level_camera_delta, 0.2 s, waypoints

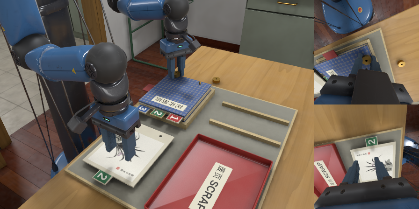R -102 468 459, 0 100 0, -84 0 54, 45. L 46 490 835, 0 100 0, 91 0 42, 25. Base. Camera 558, -2 60 80, 100 4 0

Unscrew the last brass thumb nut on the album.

R500501500499501500500 L500501500500500500509 B500501500
